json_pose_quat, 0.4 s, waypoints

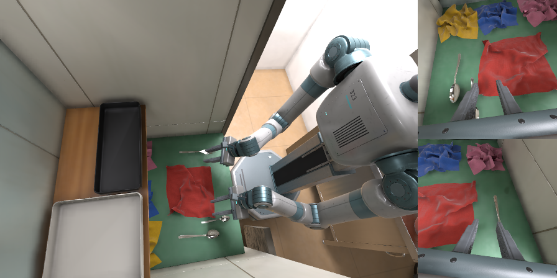R 546 -59 882, 57 -17 -81, -28 -96 1, 44. L 546 190 881, 58 0 -81, 0 -100 0, 44. Base. Camera 696 257 1850, -16 -38 -91, -98 13 12
{"right": {"position": [0.546, -0.059, 0.882], "rotation": [0.047, 0.941, -0.131, 0.308], "gripper": 0.044}, "left": {"position": [0.546, 0.190, 0.881], "rotation": [0.001, -0.952, 0.002, -0.305], "gripper": 0.044}, "base": [0.000, 0.000, 0.000]}

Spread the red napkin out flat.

{"right": {"position": [0.541, -0.038, 0.868], "rotation": [0.042, 0.946, -0.124, 0.298], "gripper": 0.038}, "left": {"position": [0.546, 0.196, 0.867], "rotation": [0.002, -0.954, 0.002, -0.301], "gripper": 0.036}}
